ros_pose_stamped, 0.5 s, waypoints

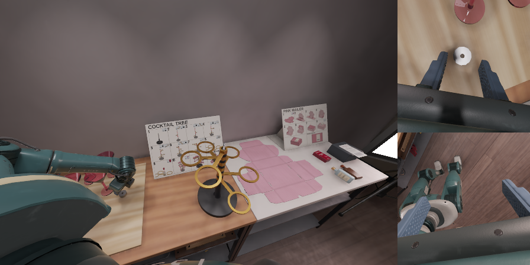R 215 -250 473, 0 0 -100, 0 -100 0, 110. L 293 539 80, -7 46 -88, 99 16 1, 48. Base. Head 25 34. Camera 109 38 662, 75 35 -56, 43 -90 0
right_pose: {position: {x: 0.2152, y: -0.2500, z: 0.4726}, orientation: {x: -1.000, y: 0.000, z: 0.000, w: 0.000}}
right_gripper: {position: 0.1100}
left_pose: {position: {x: 0.2929, y: 0.5391, z: 0.0796}, orientation: {x: -0.629, y: -0.740, z: -0.158, w: 0.182}}
left_gripper: {position: 0.0482}
base: {forward: 0.0000, left: 0.0000, turn_left: 0.000}
head: {pan: 0.440, tilt: 0.600}

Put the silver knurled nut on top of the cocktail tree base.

right_pose: {position: {x: 0.2153, y: -0.2499, z: 0.4726}, orientation: {x: -1.000, y: 0.000, z: 0.000, w: 0.000}}
left_pose: {position: {x: 0.2915, y: 0.5480, z: 0.0333}, orientation: {x: -0.629, y: -0.741, z: -0.155, w: 0.178}}
base: {forward: 0.0001, left: -0.0001, turn_left: 0.000}
